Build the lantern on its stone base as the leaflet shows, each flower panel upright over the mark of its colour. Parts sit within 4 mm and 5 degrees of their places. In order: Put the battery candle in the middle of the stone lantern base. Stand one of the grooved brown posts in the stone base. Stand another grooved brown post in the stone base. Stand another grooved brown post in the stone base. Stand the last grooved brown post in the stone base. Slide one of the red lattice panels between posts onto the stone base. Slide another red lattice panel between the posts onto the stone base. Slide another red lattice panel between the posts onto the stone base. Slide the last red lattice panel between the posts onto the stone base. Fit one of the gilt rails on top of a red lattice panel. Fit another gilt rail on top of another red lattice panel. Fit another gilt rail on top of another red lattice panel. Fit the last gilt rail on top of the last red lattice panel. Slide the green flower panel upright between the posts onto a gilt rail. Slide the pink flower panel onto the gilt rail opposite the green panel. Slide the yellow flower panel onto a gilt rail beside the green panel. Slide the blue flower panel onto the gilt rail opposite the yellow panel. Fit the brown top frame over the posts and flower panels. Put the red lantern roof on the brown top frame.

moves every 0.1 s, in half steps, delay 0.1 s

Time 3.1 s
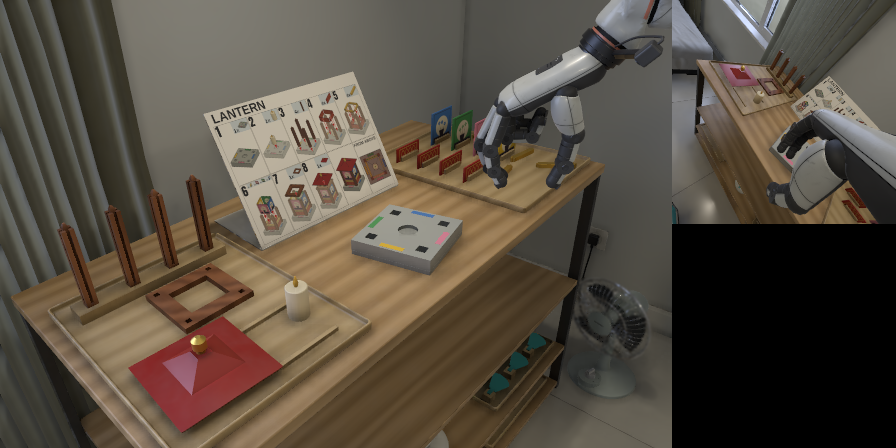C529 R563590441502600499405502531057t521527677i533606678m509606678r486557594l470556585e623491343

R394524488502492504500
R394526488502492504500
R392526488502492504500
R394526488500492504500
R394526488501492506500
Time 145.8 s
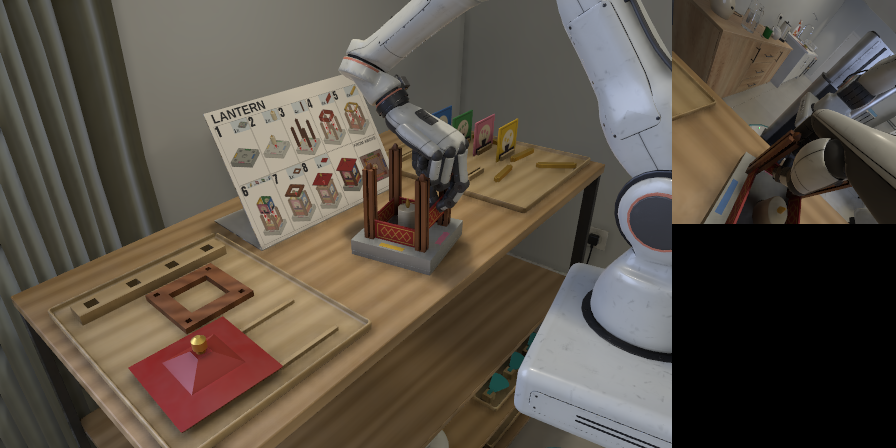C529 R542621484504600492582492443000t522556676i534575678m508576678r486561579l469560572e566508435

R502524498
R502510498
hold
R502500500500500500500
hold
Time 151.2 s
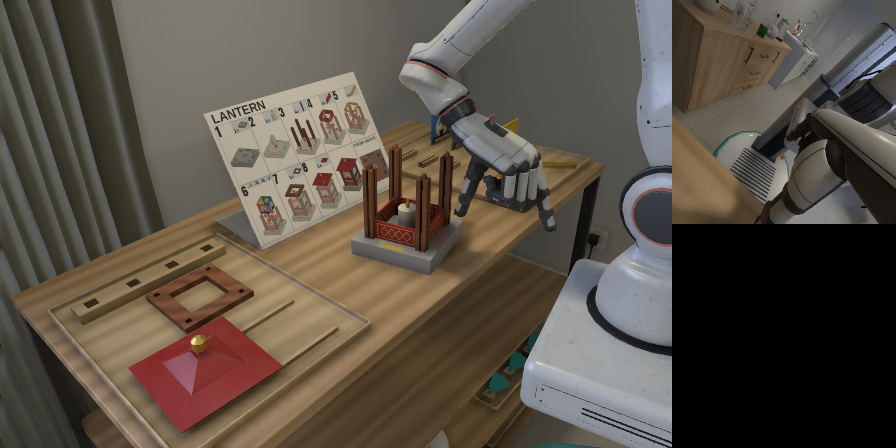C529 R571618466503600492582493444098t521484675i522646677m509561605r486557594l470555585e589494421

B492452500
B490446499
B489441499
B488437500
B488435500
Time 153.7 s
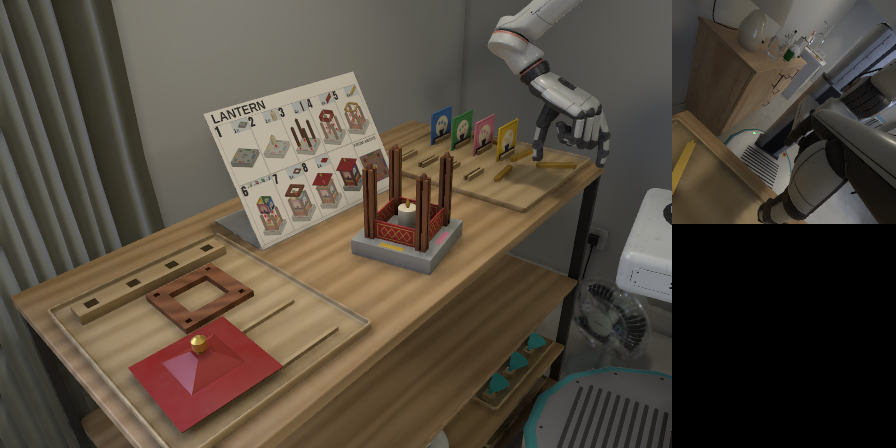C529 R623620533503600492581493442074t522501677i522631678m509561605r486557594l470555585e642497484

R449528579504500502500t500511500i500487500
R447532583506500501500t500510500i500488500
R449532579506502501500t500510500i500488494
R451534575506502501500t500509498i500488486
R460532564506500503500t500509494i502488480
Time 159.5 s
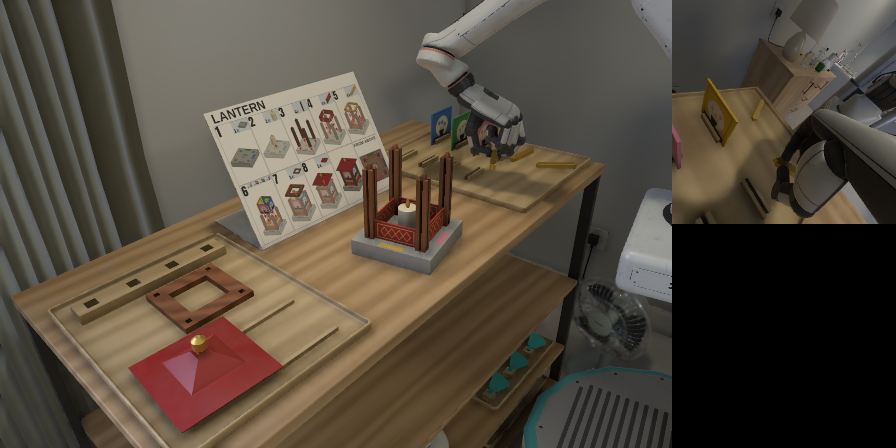C529 R587627554504600499595496469000t524550654i526580657m509562592r486559582l470559574e618514498

R445454445500462500500m500502498r500502498
R445456447498464500500
R445458447498462498500
R445458449500462498500
R445458447500462500500
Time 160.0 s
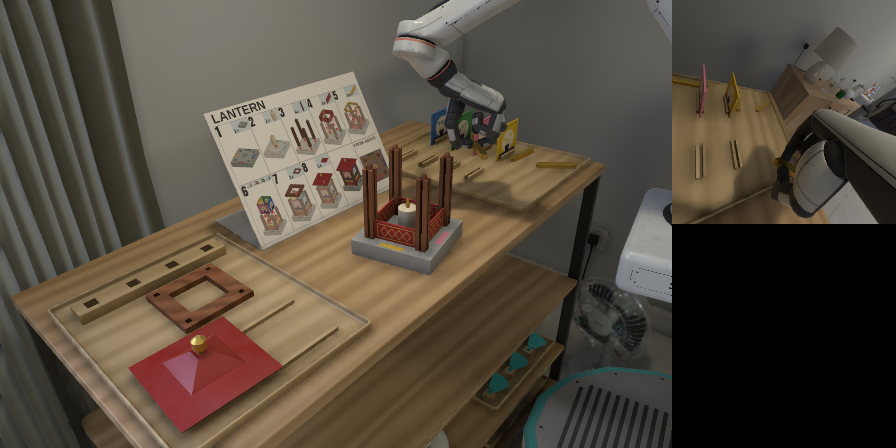C529 R570614538505600501599495509000t524550654i526580657m509564589r486560580l469560572e616508482

R445460447498462500500
R445462449498462500500
R445460449500464500500
R447462447500462500500
R447464447500462500500
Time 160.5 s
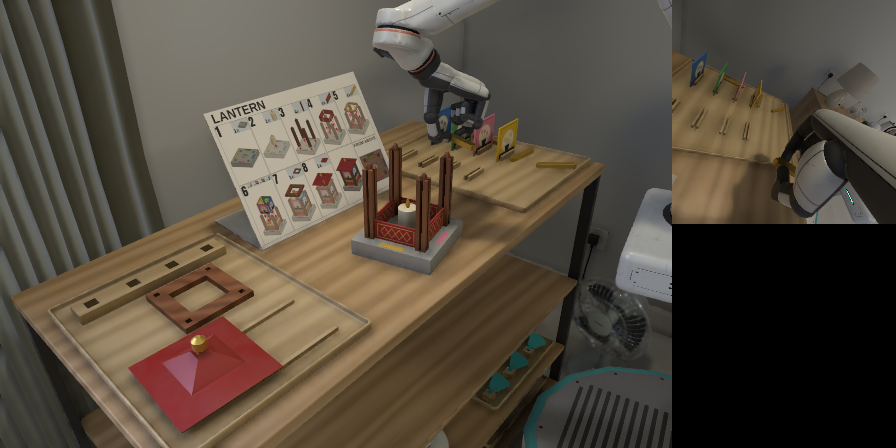C529 R556604525506600502591494540000t524550654i526580657m509564589r486560580l469560572e615506474

R447466447500462500500
R445466447500462500500
R447472451498464500500
R449476450498464500500
R456484458500468502500
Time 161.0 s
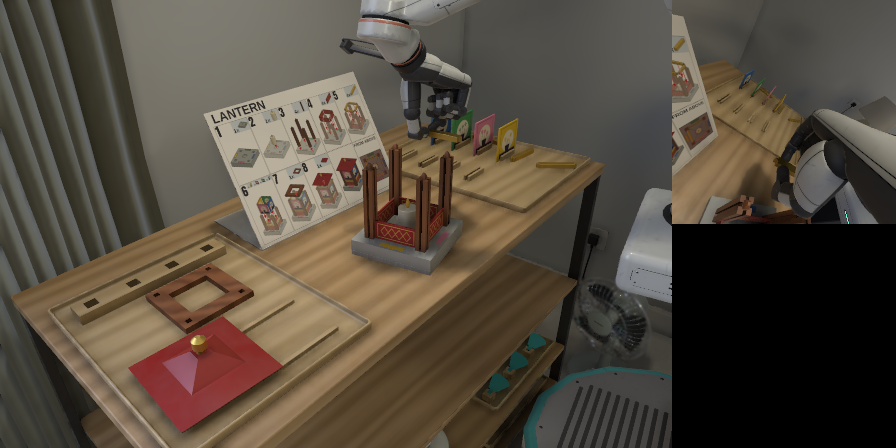C529 R539594509506600504569493572000t524550654i526580657m509564589r486560580l469560572e614505464

R462490463500472502500
R474500474498480502500
R486512483498488502500
R495512492
R500504498500498502500
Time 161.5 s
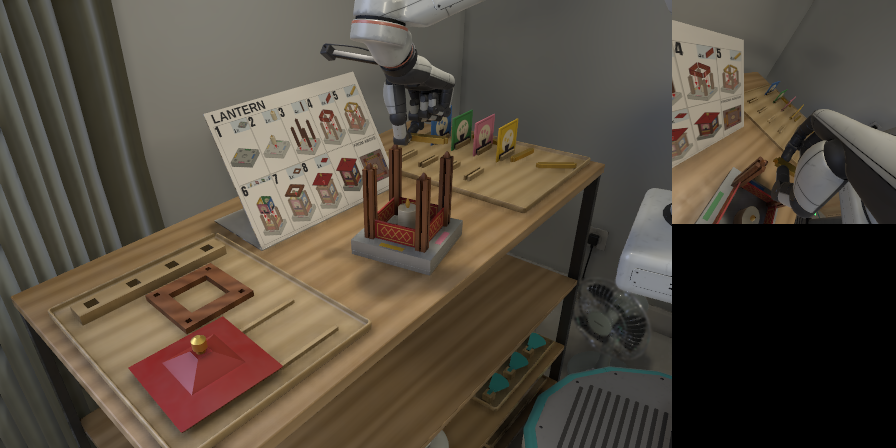C529 R530595502506600505553493585000t524550654i526580657m509564589r486560580l469560572e613506461

hold
hold
hold
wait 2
R504496502
R504496504
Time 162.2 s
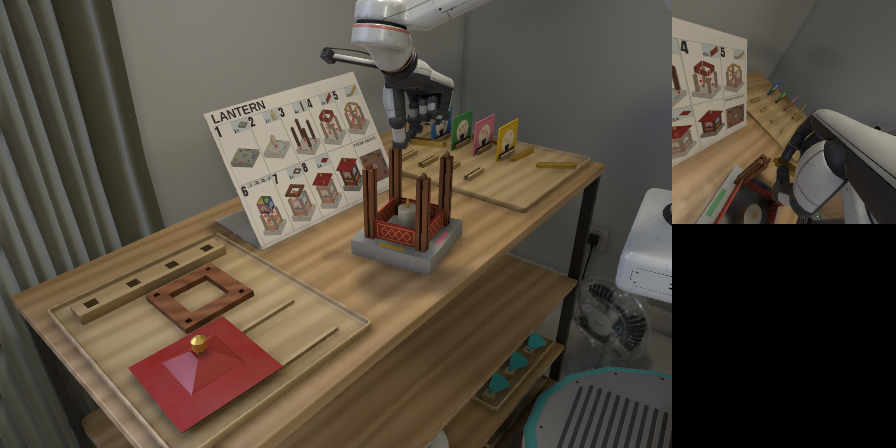C529 R530595502505600505552493585000t524550654i526580657m509564589r486560580l469560572e613505461

hold
R504498502
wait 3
R502500500500502500500
R502500502500504502500
R500500502500504502500
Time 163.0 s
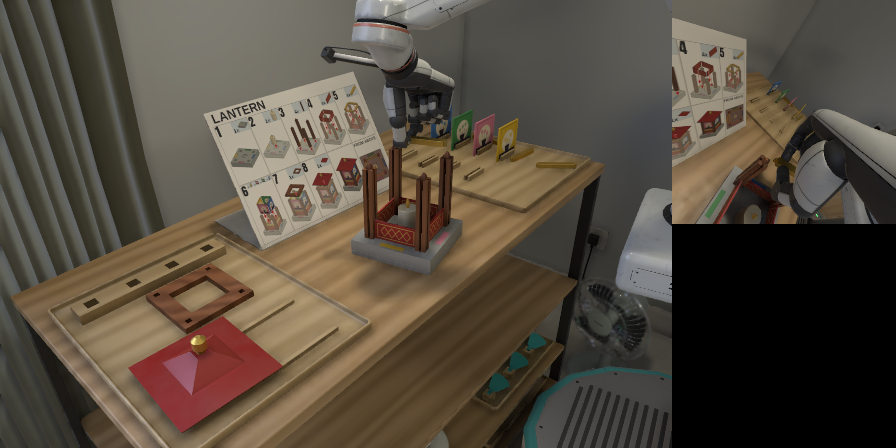C529 R530595502505600505553493584000t524550654i526580657m509564589r486560580l469560572e613505461

R502500502
R502502500502502500500
R502502502502504502500
R500502502500504502500
R502506502
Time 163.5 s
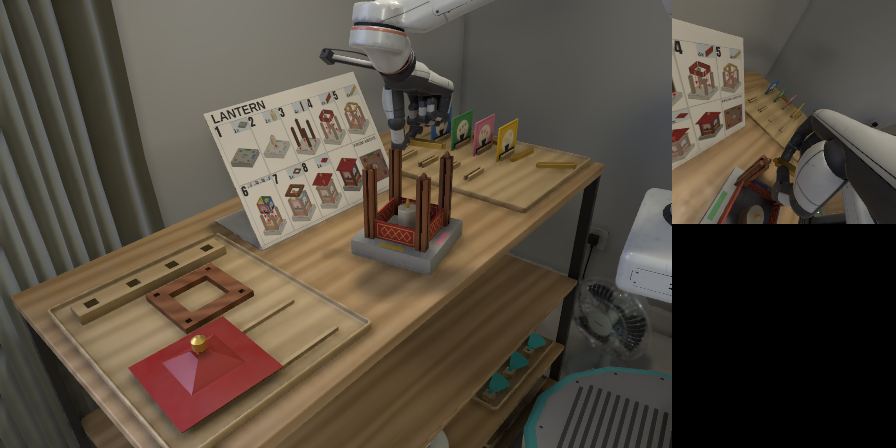C529 R529596502504600506556493582000t524550654i526580657m509564589r486560580l469560572e612506461

R502508500500502500500
R502508500
R502508500
R504508502
R504508502
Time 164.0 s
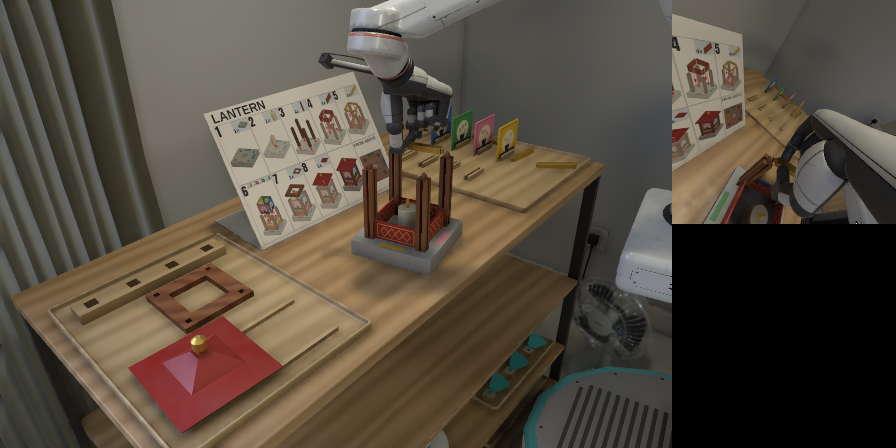C529 R529599502504600506557493582000t524550654i526580657m509564589r486560580l469560572e611507461

R504508502
R504508500
hold
R502500500
hold
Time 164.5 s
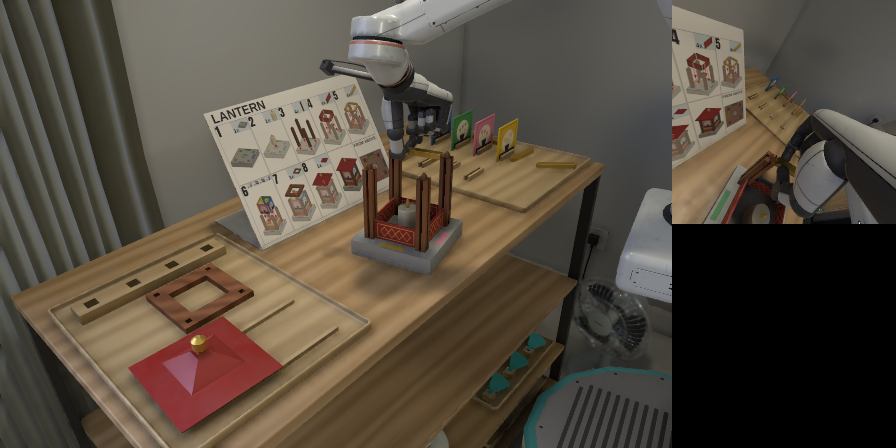C529 R529601502504600506557493582000t524550654i526580657m509564589r486560580l469560572e610507461

hold
hold
R504514502
R504530502
R502546502500498502500
R502554502
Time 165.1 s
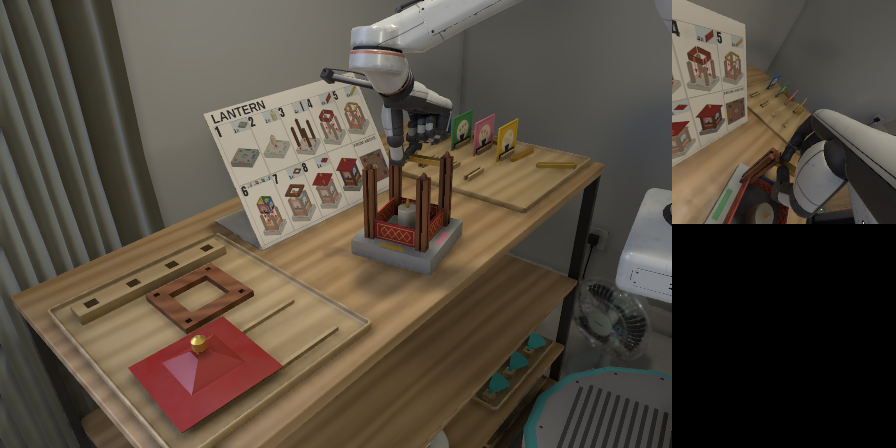C529 R529606502504600506557493582000t524550654i526580657m509564589r486560580l469560572e609508461

R502558500
R504560500
R504556500
R504546502
R504534502
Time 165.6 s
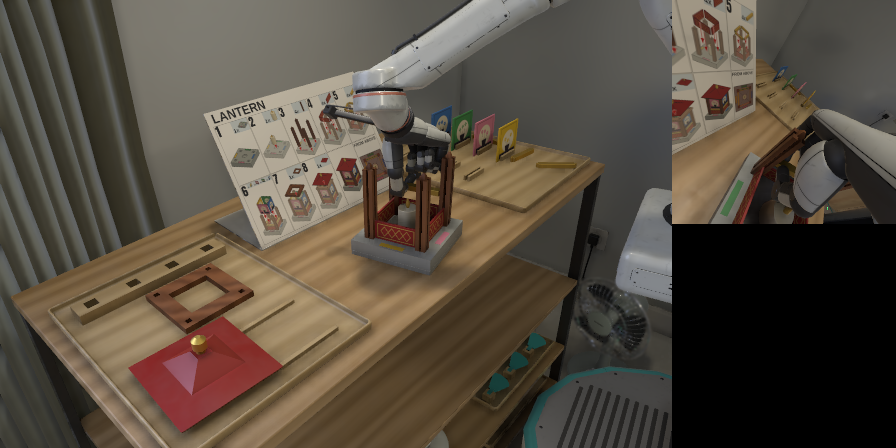C529 R529623502503600506556493582000t524550654i526580657m509564589r486560580l469560572e604513461

R502522502
R502510500
hold
hold
hold
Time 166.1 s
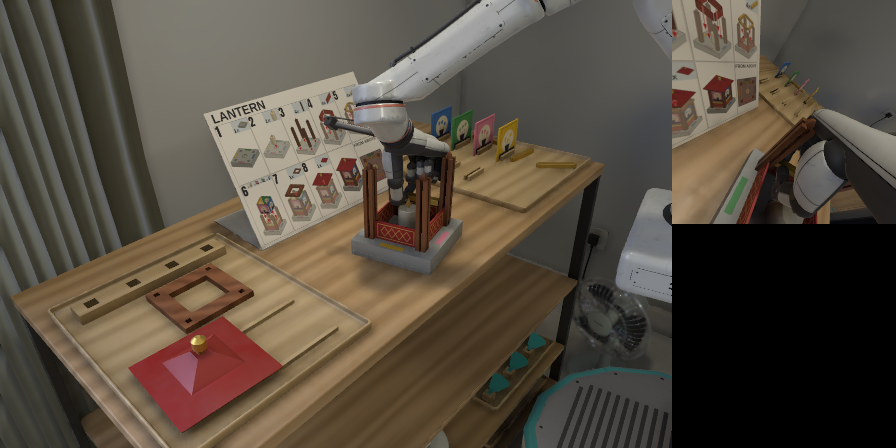C529 R529626502504600505556494582000t524550654i526580657m509564589r486560580l469560572e602514462

hold
hold
hold
R502498500500500500500
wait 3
R502498500500500500500
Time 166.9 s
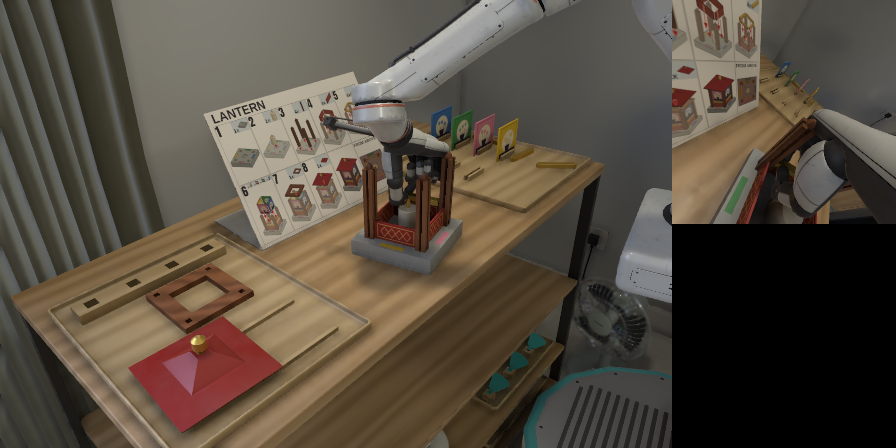C529 R529626502504600505556494582000t524550654i526580657m509564589r486560580l469560572e602514462

hold
hold
R504498502
Rt501506498i501494497
Rt500502499i500498499
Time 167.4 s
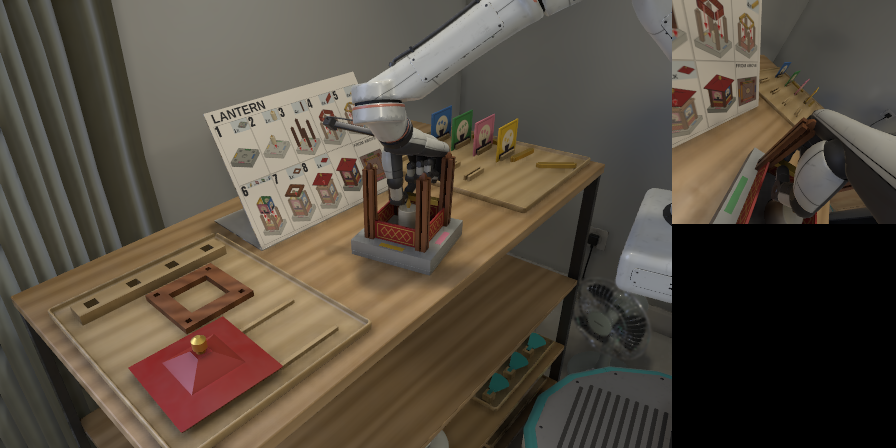C529 R529626502504600505556494582001t524550654i526580657m509564589r486560580l469560572e602514462

Rt500499500i500501500
Rt500498500i500501500r501500500l499500500
Rt500498500i500502500
Rt500498500i500502500
Rt500496500i499504500r499500500l501500500
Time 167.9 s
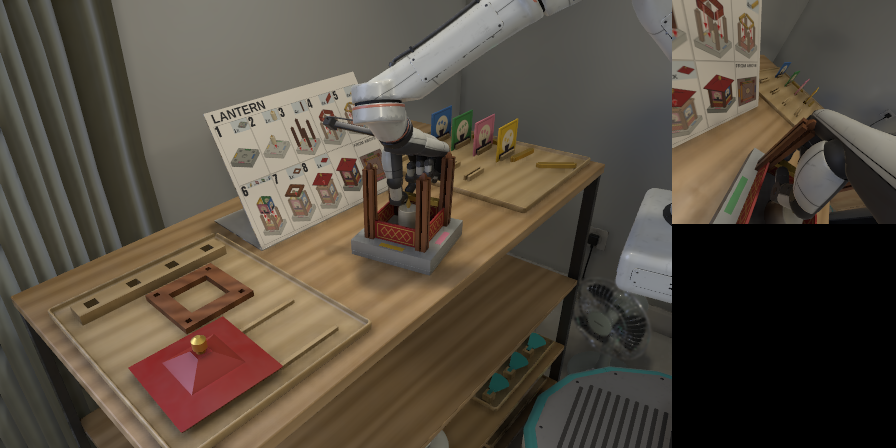C529 R529626502504600505556494582004t524548654i526583657m509564589r487560580l468559572e602514462

Rt500495500l501500500
hold
Rt500497500
R502496500
R504486500502500502500
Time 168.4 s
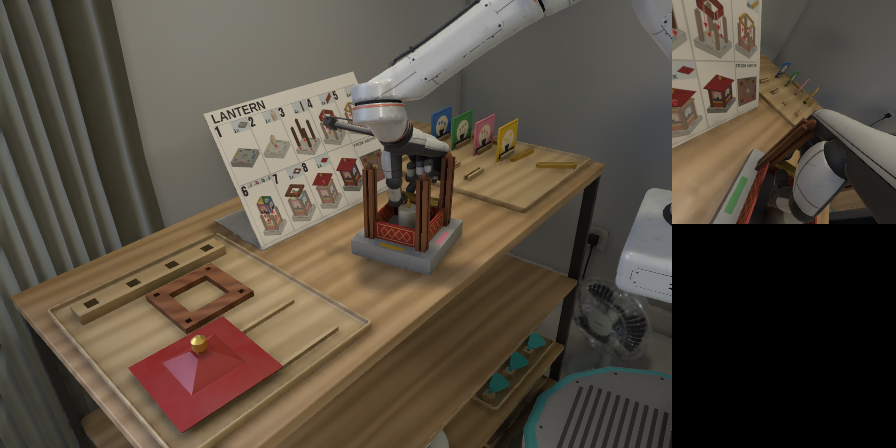C529 R529626502504600505556494582011t524543654i525586657m509564589r486560580l468560572e602514462

R504472500t500501500
R506452501500500502500t500503500i500501500m500499504r500499502l501499502
R511438507m500499505r500498503
R526434518500498500500r500499502
R545440530500494500500t500501500m500499507r500500505l500499502
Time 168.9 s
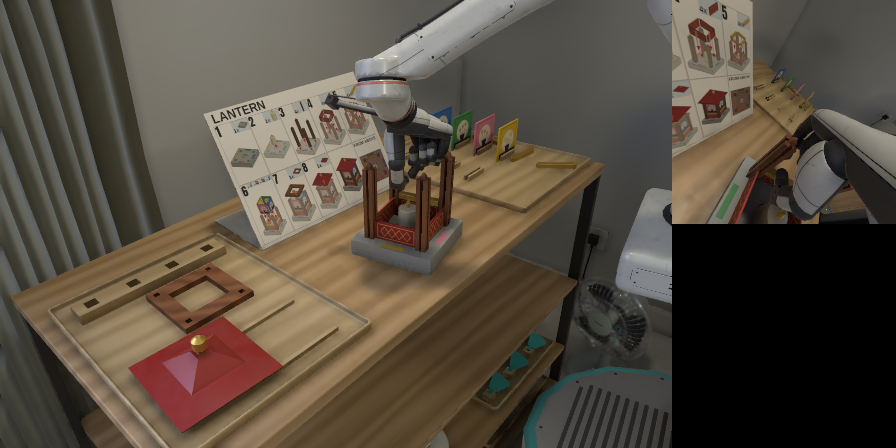C529 R532613504503600506556494583008t525545654i525587657m509563594r486559582l469558574e609508462

R567454546500492500500m500499508r500499505l501496505
R582470557500490500500m500500508l502496505
R588486560500490500500m500499505r500500503l502497505
R592498562500490498500m500500503r500500503l501500502
R592506564502488498500m500500503r500500503l500500502
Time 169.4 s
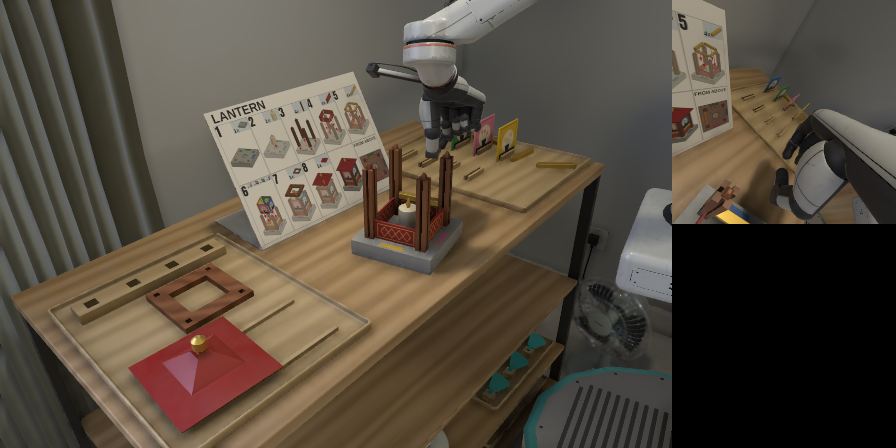C529 R550606517502600505549495587007t525545654i525587657m509561603r486558588l470554580e626499464

R592512562502488500500r500500503l500500502
R590516562502490500500r500500503l500500502
R590520562502490498500r500500503l500501502
R588524560502490498500
R588526560502490500500r500499502l500501502
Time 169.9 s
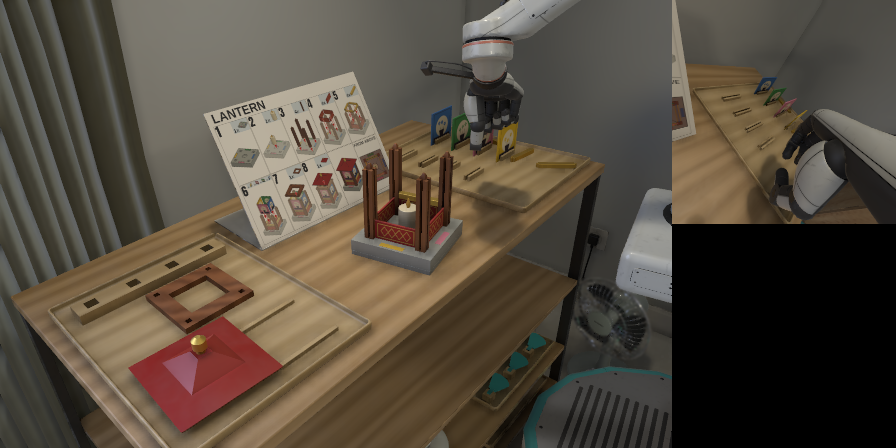C529 R575611534502600504538495592007t525545654i525587657m509562605r486558593l470555583e644493464

R590530560502490500500
R588530560502490500500
R586532558502490500500
R588536558502490500500
R586538560504490500500
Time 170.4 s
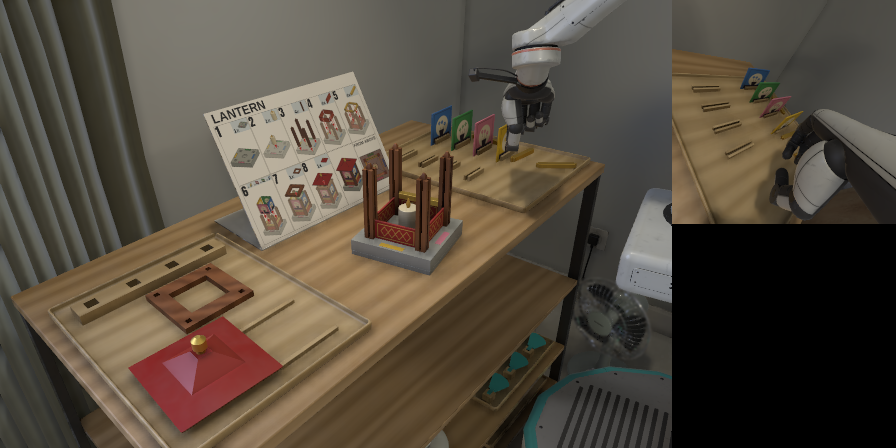C529 R599620550501600503528497596007t525545654i525587657m509562605r486557594l470555585e655491463

R584538559504492500500
R581540555504492498500
R577540551504492498500
R564536544502492500500
R551532535502494500500
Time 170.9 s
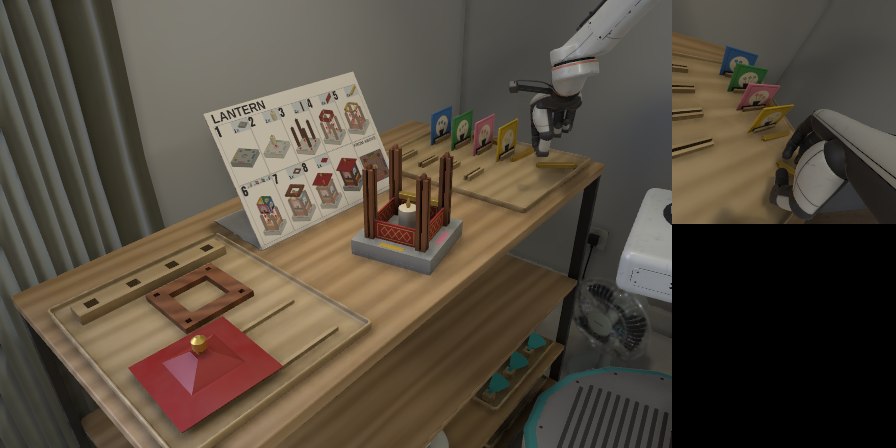C529 R622632566500600503518497598007t525546654i525587657m509562605r486557594l470555585e655492470

R536526523
R521520514504498498500
R509510507
hold
R500500500
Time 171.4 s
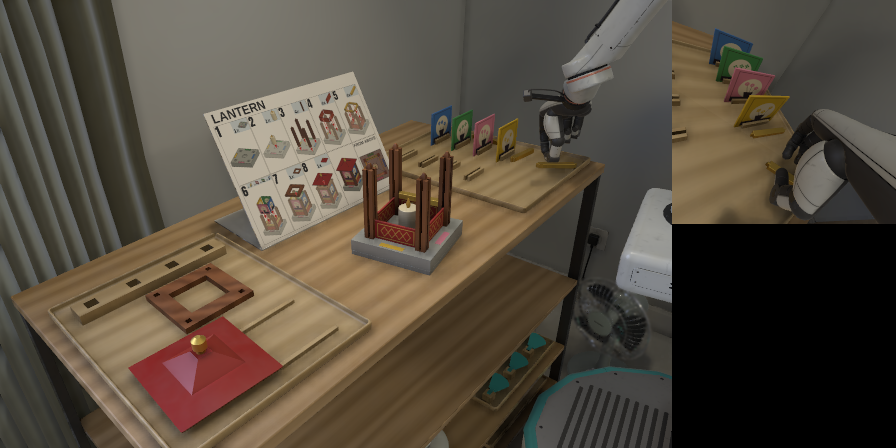C529 R627636570501600504516496599007t525546654i525587657m509562605r486557594l470555585e654493475

hold
hold
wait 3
R498500498
hold
hold
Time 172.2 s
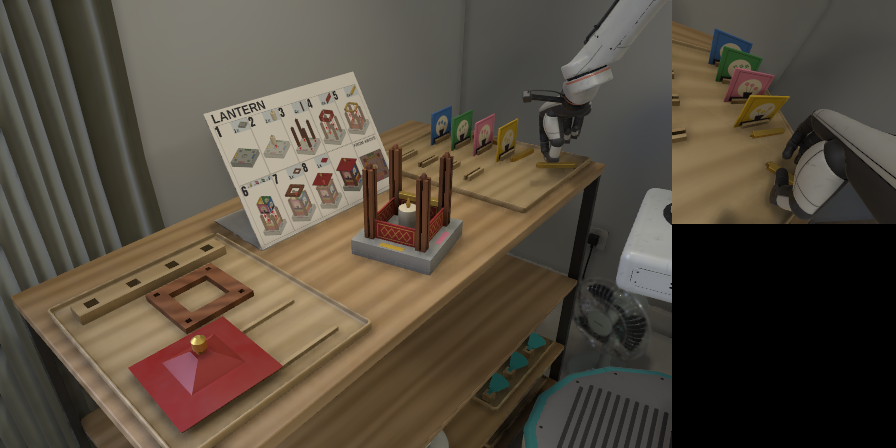C529 R627636569501600504516495599007t525546654i525587657m509562605r486557594l470555585e653493475

Ri500501499
R500502500t500498500i500503499
R500506500
R498508500
R498508500500502502500
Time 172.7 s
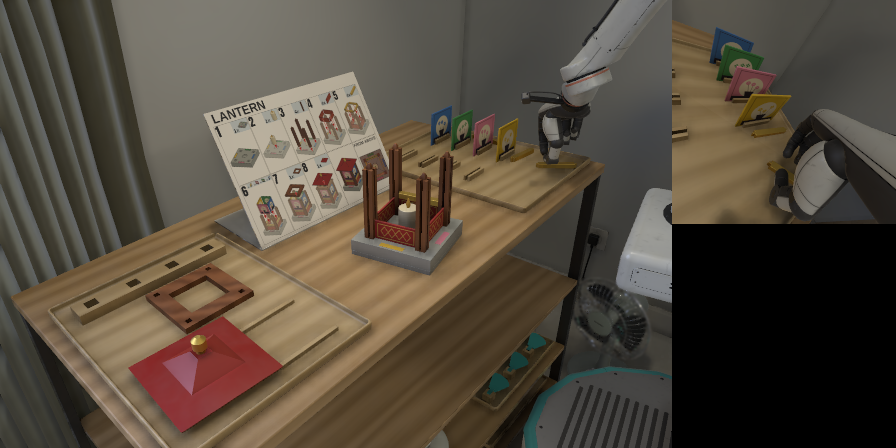C529 R627638570501600504516496599011t524544654i525590656m509562605r486557594l470555585e653493476

R498508500
R500508498
R500510498
R500510498
R500508500
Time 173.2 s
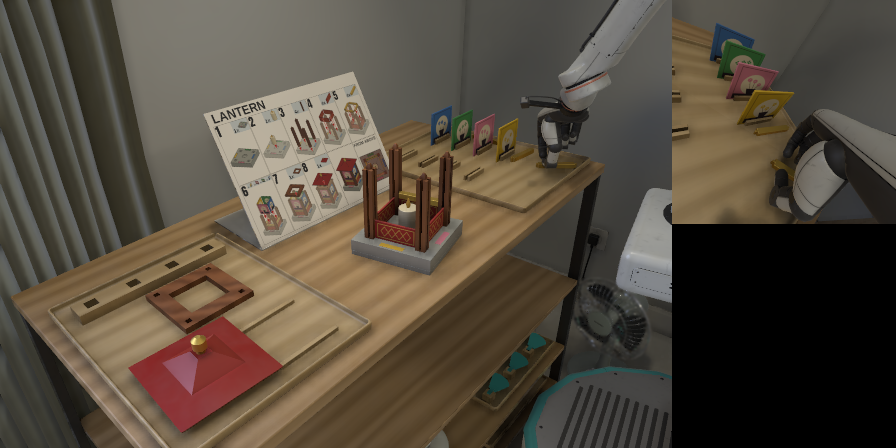C529 R626641569500600504517496598011t524544654i525590656m509562605r486557594l470555585e652494479

R502508500
R502510500
R500510498
R500508498
R500508500
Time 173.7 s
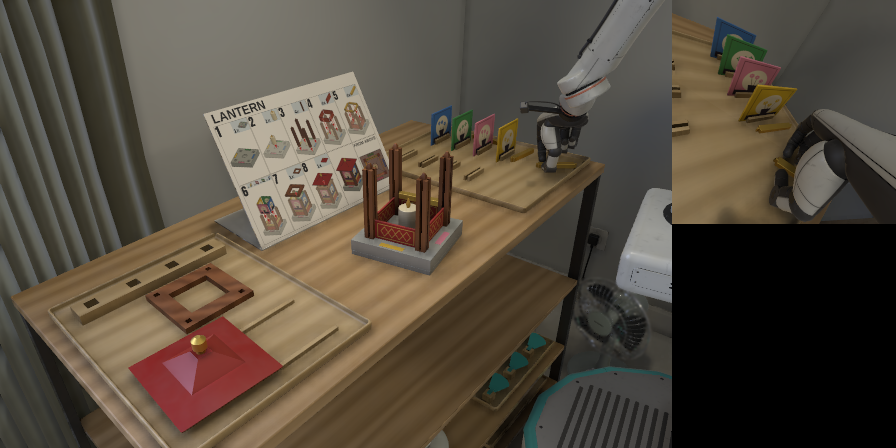C529 R626643569500600504517496598011t524544654i525590656m509562605r486557594l470555585e650495481

R500506500
R500498500
Rt500500501i499500501
hold
hold
hold
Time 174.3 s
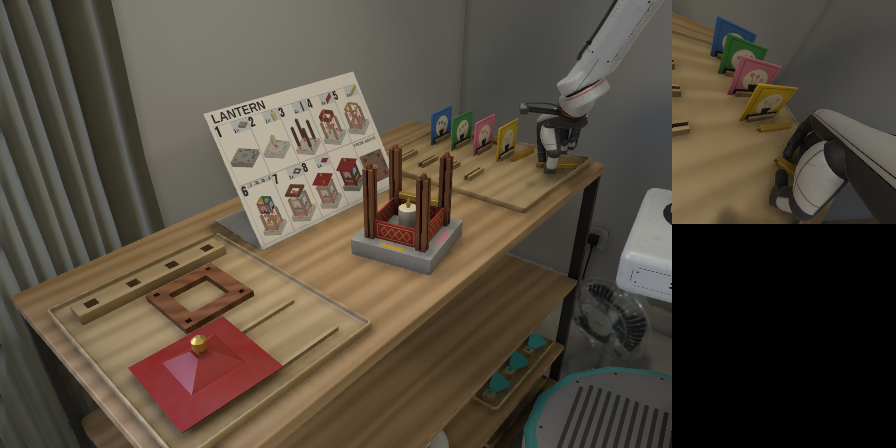C529 R626643570500600504517496598011t524543655i525590657m509562605r486557594l470555585e650495482

hold
Rt500501500i500498500
Rt500505500i501495500
hold
Ri501495500
Rt500502500i500495500
Rt500502500i500495500
Rt500503500i500495500
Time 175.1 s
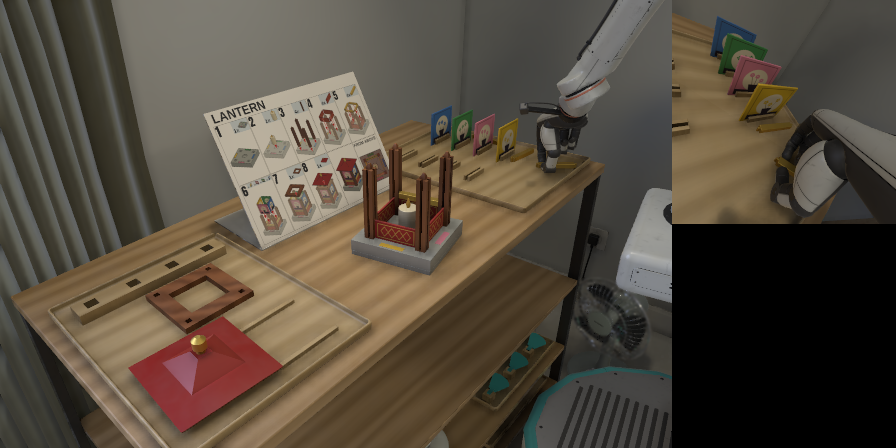C529 R626643570500600504517496598002t524549655i526583657m509562605r486557594l470555585e650495482

Rt500499500i500499500
Rt501502498i501497498m500500498r500500498l501500498
Rt501506496i501494496m500499495r500500496l501501496
Rt501508496i501492496r500500496
R500490498m500500495r500500496l501501496
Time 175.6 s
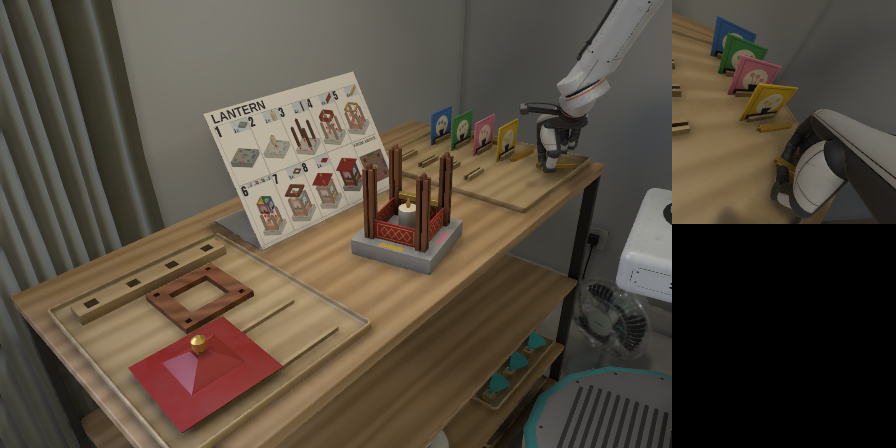C529 R626644570500600504517496598000t525550653i526580656m509561601r486557591l470556581e650495482

R498478496t500508497i501492497m500500495r500500496l501501496
R485466489500496500500t501508497r500500496
R470458479500490500500m500500496r499501496l500501497
R453450464500484500500m500500496r499501496l500500497
R437448454500480500500
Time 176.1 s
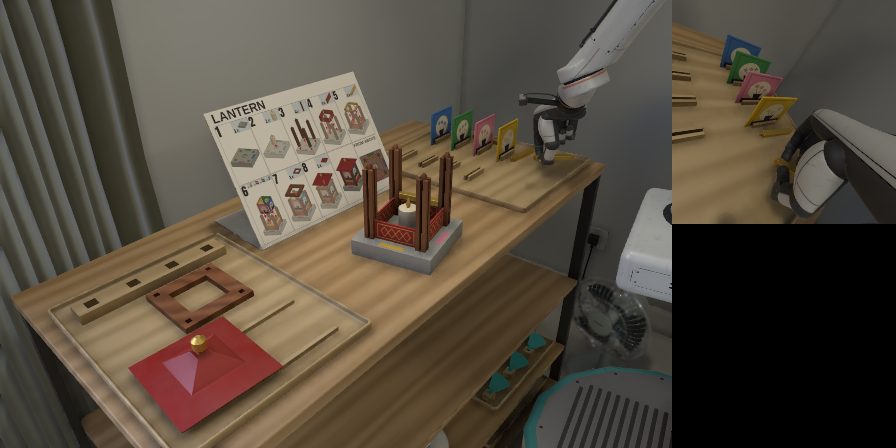C529 R620634565500600505510495599000t524550654i526580656m510561594r486557585l470558576e654492471

R429450446500478500500m500501496r500501496l500501497
R422452443498476500500
R420454441498474500500
R418456441498474500500m500502498r500502498l500501499
R418458441496474502500
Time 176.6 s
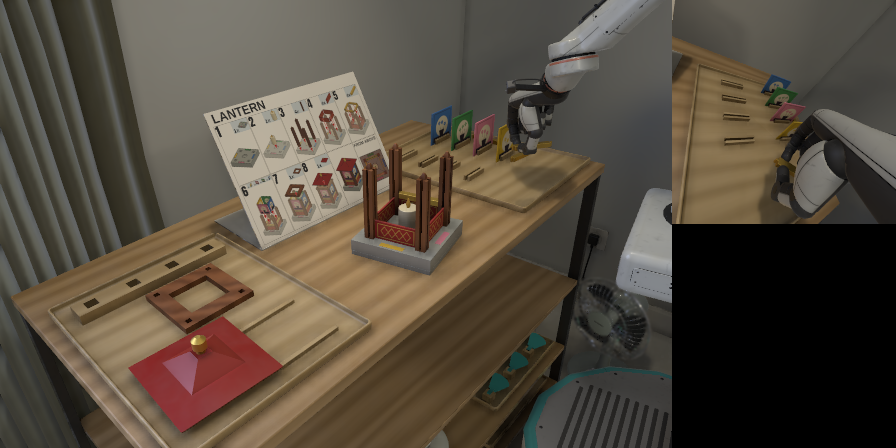C529 R599621550500600507488493599000t524550654i526580656m510563590r486559581l469559573e662491458

R416460441496474502500
R416462439498474500500r499502499
R416464439498474500500
R418464439496474502500
R416464437496474502500
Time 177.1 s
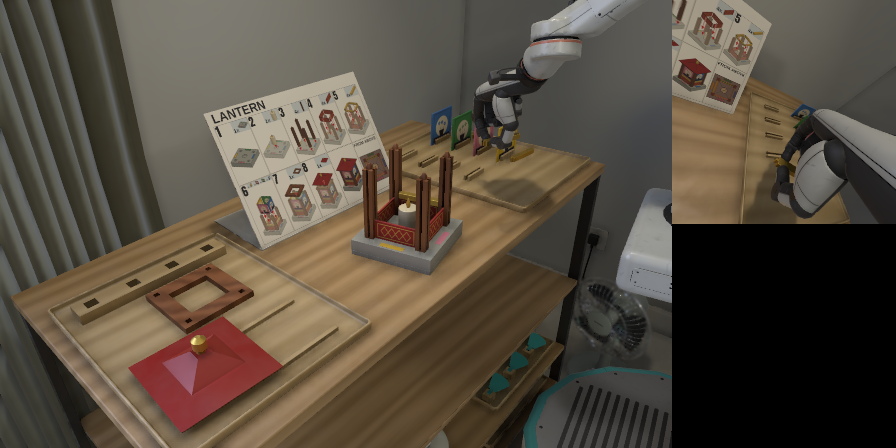C529 R578611535499600507468493594001t524550654i526580656m510564589r486561579l469560573e666491455

R416466439498474502500
R414466440498472502500
R414466440496472500500
R414468438496472500500
R414470438498474502500
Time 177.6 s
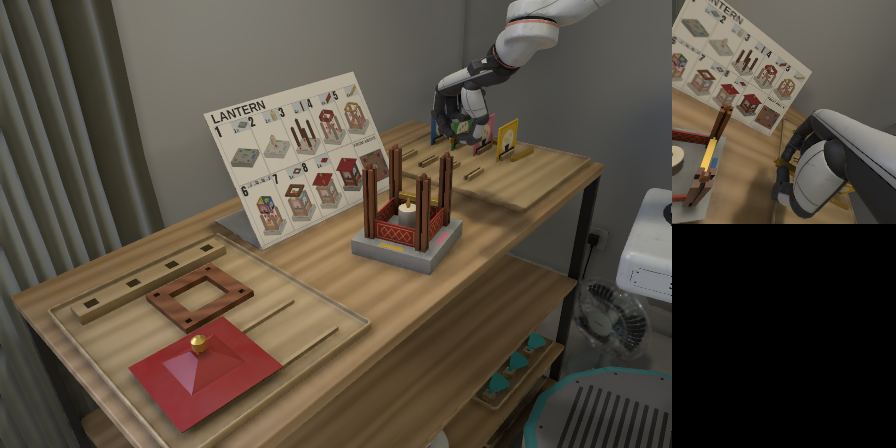C529 R552601517498600506443494582001t524550654i526580656m510564589r486561579l469560573e662491457

R414470438498474504500
R412472436498472502500
R414474438498472502500
R414476440498474502500
R416480439498474502500
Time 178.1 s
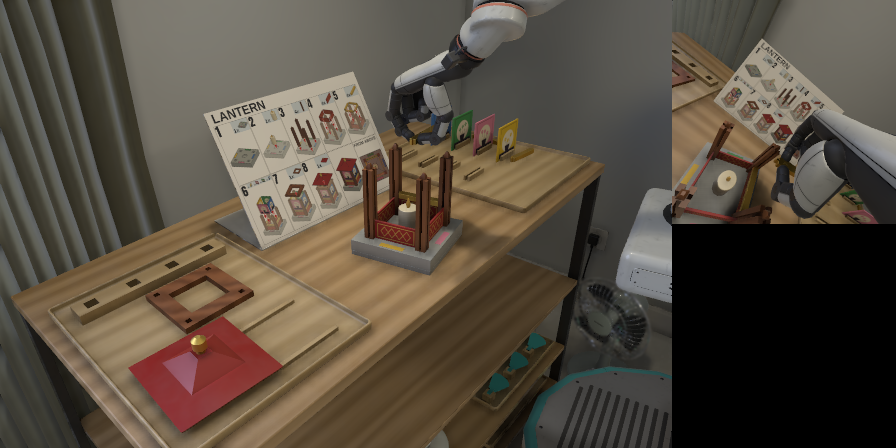C529 R528594500497600506425494566001t524550654i526580656m510564589r486561579l469560573e652491460

R425488445498476502500
R436496456498480504500
R455504470498486504500
R472512480498492502500
R487512491498496502500
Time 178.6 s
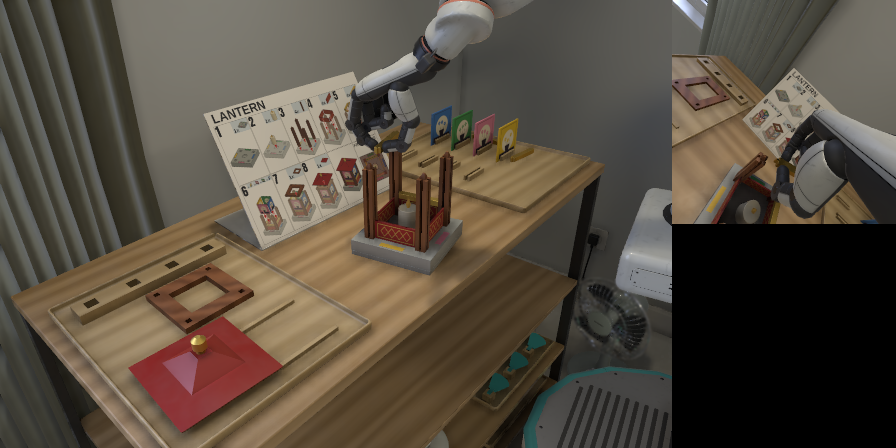C529 R513594489496600505416494553001t524550654i526580656m510564589r486561579l469560573e643493460

hold
hold
hold
R502498500500500502500
hold
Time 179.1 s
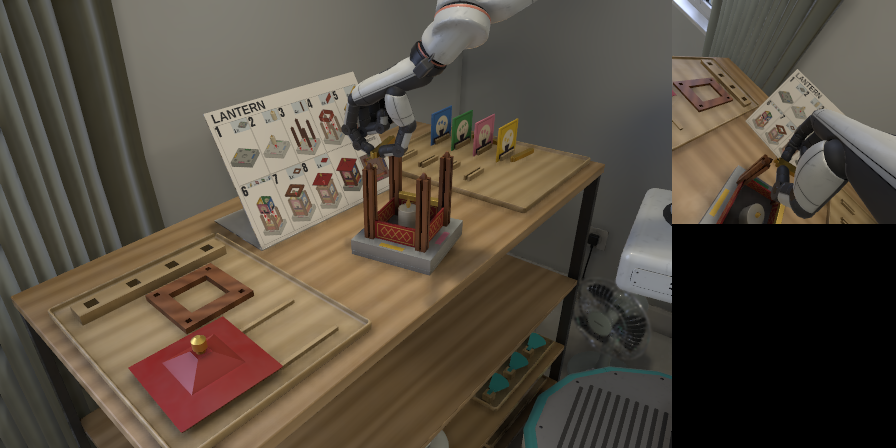C529 R512595488495600504415494553001t524550654i526580656m510564589r486561579l469560573e641493460

hold
R502498502
hold
hold
R504496504
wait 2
